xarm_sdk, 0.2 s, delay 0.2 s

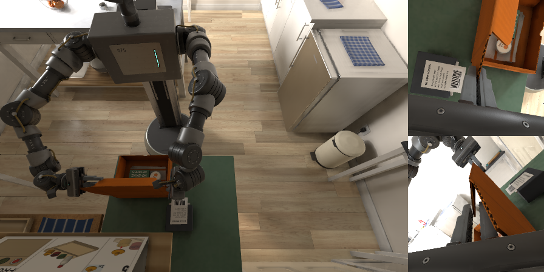R 645 -182 235, 10 100 0, 84 -8 -54, 12. L 699 100 232, -5 -46 -89, -99 10 0, 3. Base. Camera 866 224 994, -45 5 -89, 10 100 0
right.set_servo_cartesian([644.8, -182.0, 235.3, -89.9, -57.2, -5.6])
right.set_gripper_position(94)
left.set_servo_cartesian([698.6, 99.7, 231.7, 179.7, -27.7, -95.8])
left.set_gripper_position(20)
base.move(0.0, 0.0, 0.0)

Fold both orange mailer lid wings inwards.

right.set_servo_cartesian([636.4, -180.4, 241.5, -90.3, -44.1, -5.7])
right.set_gripper_position(248)
left.set_servo_cartesian([698.0, 99.4, 232.0, 179.5, -28.0, -95.8])
left.set_gripper_position(33)
base.move(-0.2, 0.0, 0.0)
